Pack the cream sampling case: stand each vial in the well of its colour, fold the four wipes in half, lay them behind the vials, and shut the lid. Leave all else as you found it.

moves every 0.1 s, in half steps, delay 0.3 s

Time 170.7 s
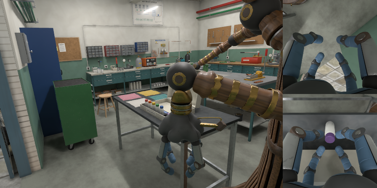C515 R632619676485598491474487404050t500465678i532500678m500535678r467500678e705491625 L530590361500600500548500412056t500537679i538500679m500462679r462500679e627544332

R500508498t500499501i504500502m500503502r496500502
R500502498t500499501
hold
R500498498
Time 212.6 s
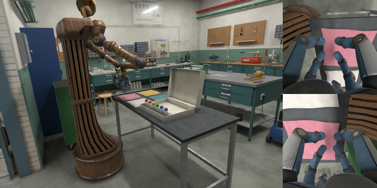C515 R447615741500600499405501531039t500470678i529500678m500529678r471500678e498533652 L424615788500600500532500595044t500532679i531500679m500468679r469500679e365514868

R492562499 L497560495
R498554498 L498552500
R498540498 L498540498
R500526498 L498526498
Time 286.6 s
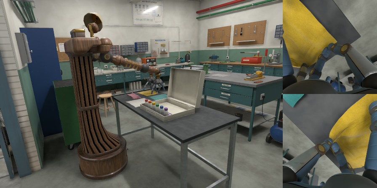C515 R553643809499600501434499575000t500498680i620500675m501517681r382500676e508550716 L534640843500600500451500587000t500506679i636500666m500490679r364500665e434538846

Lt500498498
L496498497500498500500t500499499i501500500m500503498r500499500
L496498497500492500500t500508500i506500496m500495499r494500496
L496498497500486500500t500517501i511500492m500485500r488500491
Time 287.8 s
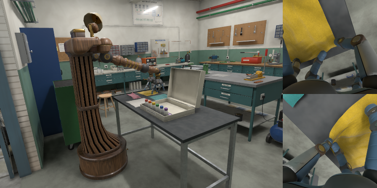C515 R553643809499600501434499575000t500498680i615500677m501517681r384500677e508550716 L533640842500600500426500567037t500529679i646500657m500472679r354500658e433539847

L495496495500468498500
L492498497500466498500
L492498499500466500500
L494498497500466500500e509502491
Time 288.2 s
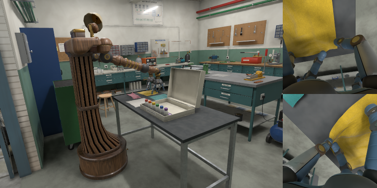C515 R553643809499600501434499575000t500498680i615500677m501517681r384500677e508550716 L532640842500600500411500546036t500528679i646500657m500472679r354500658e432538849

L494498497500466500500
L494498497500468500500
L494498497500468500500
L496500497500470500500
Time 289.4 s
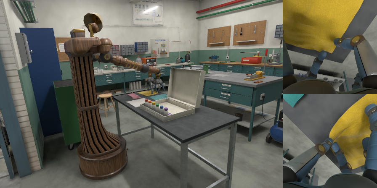C515 R553643809499600501434499575000t500498680i615500677m501517681r384500677e508550716 L530641841500600501400500493036t500528679i646500657m500472679r354500658e430539850

L498502498
L498506498
L498510498
L498512500
L498512500
L498508500
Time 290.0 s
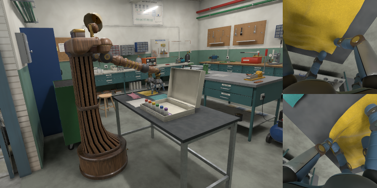C515 R553643809499600501434499575000t500498680i615500677m501517681r384500677e508550716 L530642841500600500400500493036t500528679i646500657m500472679r354500658e430540850

hold
L498506500m500501500
hold
hold
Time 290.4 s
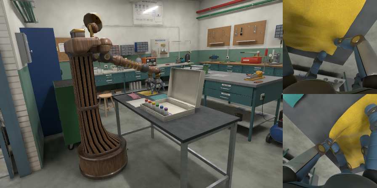C515 R553642809499600501434499575000t500498680i615500677m501517681r384500677e508550716 L530643841500600500400500493036t500528679i646500657m500472679r354500658e430541849

hold
L498504500
hold
hold
Lm500505500
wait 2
L496506499t500495498m500506497
Lt500487494i496500503m500517491r503500502
Lt500480490i493500506m500526485r507500506
Lt500481490i493500506m500524485r508500507
Lt500489494i492500506m500514491r508500506
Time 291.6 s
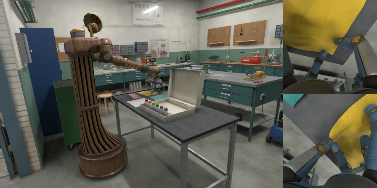C515 R553643809499600501434499575000t500498680i615500677m501517681r384500677e508550717 L530643841500600501400500493035t500529679i646500657m500474679r354500658e430541849

Lt500513508i505500495m500483511r494500495
R496498497 Lt500510508m500486512
Lt500506507
R498498498 Lt500495503i504500497m500498504
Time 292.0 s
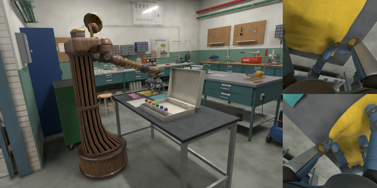C515 R553643809499600501434499575000t500498680i615500677m501517681r384500677e508550716 L530644841500600500400500493000t500511671i639500664m500496667r362500665e430541849

Lt500489502m500501502
L498504498t500492501m500503501
L500504498t500498500m500505500
L502500498m500505500
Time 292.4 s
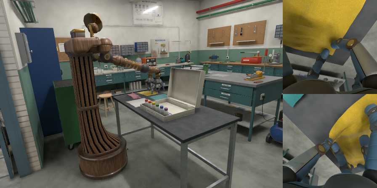C515 R553642809499600501434499575000t500498680i615500677m501517681r384500677e508550716 L530643841500600501400500493012t500516678i646500657m500485678r354500658e430541849

L502496498m500505500
R499498496 L500490498m500505500
L498488498m500506501
Lm500507501
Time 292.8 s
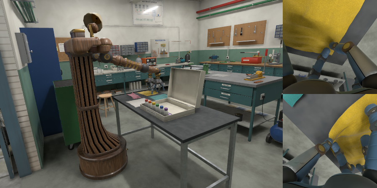C515 R553642809499600501434499575000t500498680i615500677m501517681r384500677e508550717 L529643841500600501400500493004t500511679i646500657m500488679r354500658e430541849

Lm500507500
Lt500491496i497500503m500513491r502500501
Lt500483490i493500506m500522481r505500505
L498498498498500500500t500488492i494500505m500515486r504500504
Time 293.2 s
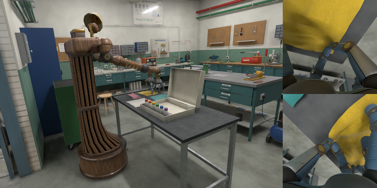C515 R553642809499600501434499575000t500498680i615500677m501517681r384500677e508550716 L530642841500600501400500493000t500511679i646500657m500493681r354500658e430540850

Lt500508499i499500501m500496495r501500501
L496498497500502500500t500525501i504500496m500475501r497500498
L497498495502504500500t500531502i505500495m500469502r496500496
L497498493500506500500t500525502m500468503
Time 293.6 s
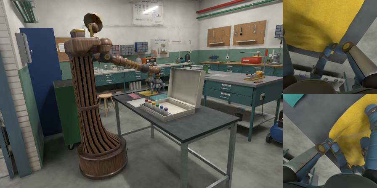C515 R553642809499600501434499575000t500498680i615500677m501517681r384500677e508550716 L530642841500600500400500493000t500508678i641500662m500494679r357500661e429540850

L499498494500508500500i505500496
L499498494500508500500t500504500i505500496r499500499
L497498493500508500500
L497498493500506500500i503500497
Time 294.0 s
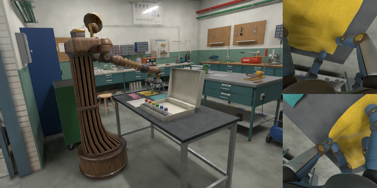C515 R553642809499600501434499575000t500498680i615500677m501517681r384500677e508550716 L529642841500600500400500496049t500537679i641500662m500468679r355500658e429540850

L497496493500506500500
L497496493500508500500
L497498495500508500500
L499498496500506500500
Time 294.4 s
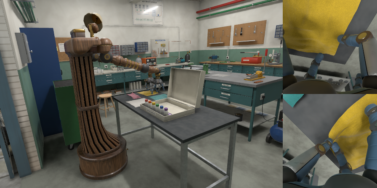C515 R553642809499600501434499575000t500498680i615500677m501517681r384500677e508550716 L529642840500600500400500501062t500541679i645500658m500459679r354500657e429540850

L499498494500506500500
hold
L497498495502504500500
hold
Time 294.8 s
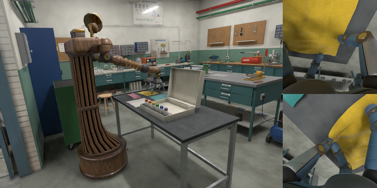C515 R553642809499600501434499575000t500498680i615500677m501517681r384500677e508550716 L529642839500600500400500507062t500541679i646500658m500459679r354500657e429540850

hold
hold
L498502498
L498508498
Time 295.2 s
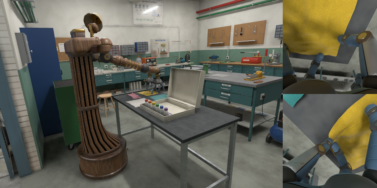C515 R553642809499600501434499575000t500498680i615500677m501517681r384500677e508550716 L529642839500600500401500510062t500541679i646500658m500459679r354500657e429540850

L498512498
L498514498
L498512498
hold
L498508498
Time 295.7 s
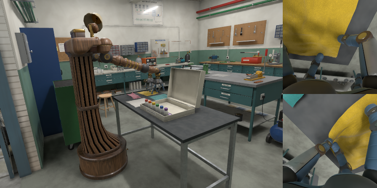C515 R553642809499600501434499575000t500498680i615500677m501517681r384500677e508550716 L529643839500600500401500510062t500541679i646500658m500460678r354500657e429541850

Lt500496499i498500502m500505499r503500502
L496506497t500492498i492500506m500510497r507500506
Lt500490496m500513495r508500506
L498504498t500491497i492500506m500511496r508500506
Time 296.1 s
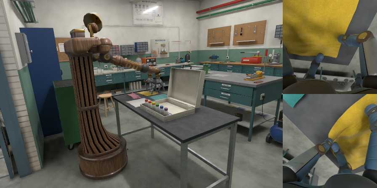C515 R553642809499600501434499575000t500498680i615500677m501517681r384500677e508550716 L529643839499600500401499510062t500542679i646500658m500460678r354500657e430542849

Lt500495499i492500506m500503500r508500506
Lt500500501i492500505m500497502r508500505
Li492500505m500496503r508500505
Lt500502502i493500504m500496502r506500504
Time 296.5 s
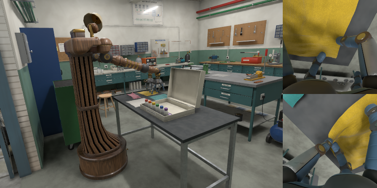C515 R553642809499600501434499575000t500498680i615500677m501517681r384500677e508550716 L529644839499600500401499510044t500535676i638500664m500471674r362500663e430542849

Lt500502502i499500501m500496502r502500502
Li503500498r497500499
L496502497t500499500i506500497m500501500r495500497
L496504497t500496499i500500501m500506498r501500500
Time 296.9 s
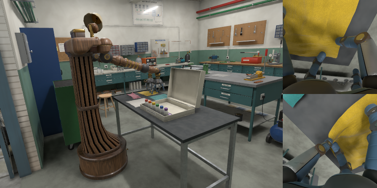C515 R553642809499600501434499575000t500498680i615500677m501517681r384500677e508550716 L529644839499600500401499510044t500533676i629500670m500470676r371500669e430542849

Li494500504m500507498r507500504
L498504498t500496499i492500505r508500505
L500504498t500496499i493500504m500504499r508500504
L500504498i493500504r508500504
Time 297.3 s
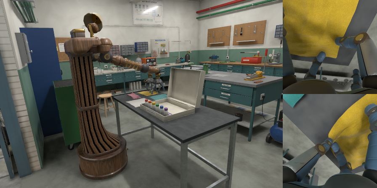C515 R553642809499600501434499575000t500498680i615500677m501517681r384500677e508550716 L529644839499600500401499510042t500532677i632500669m500471676r369500669e430542849

Lt500496499i493500503m500502500r508500504
hold
L500504498t500496499i496500502r504500502
Lt500496499i497500502m500501500
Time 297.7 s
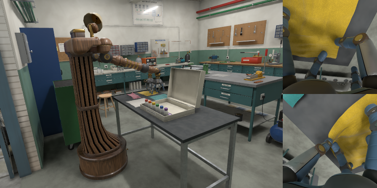C515 R553642809499600501434499575000t500498680i615500677m501517681r384500677e508550716 L529644839499600500401499510035t500530677i623500674m500476674r379500674e430542849

Lm500501500
Lt500496499
Lt500496499m500501500
hold
Li499500500m500502499
R498496498t500517490i503500499m499471481r498500499 Lt500499500i502500499m500499500r498500499
R499492496t500496498i515500493m499493491r486500492 L500500498t500507501i513500493m500490502r487500493
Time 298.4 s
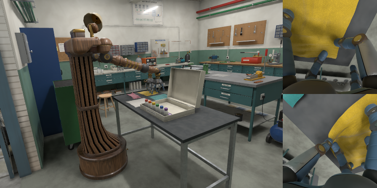C515 R553642809499600501434499575000t500498680i615500677m501517681r384500677e508550716 L529644839499600500401499510030t500528676i617500677m500478675r384500677e430542849

R501486494t500471501i519500490m499519497r483500491 L500494498t500515502i520500488m500479504r477500487
R501478492t500457499i522500486m499529499r478500486 L498490500501500496500t500517502i519500488m500478504r479500487
R500472490498498500500t500459498i516500489m499534502r481500487 L496484499t500515502i515500489m500482503r484500489
R496470485t500478498i513500490m500519502r486500489 L494478499t500511502i512500490m500489502r489500491
R492474485500492500500t500494499m500506500 L494478499t500503501i508500493m500496501
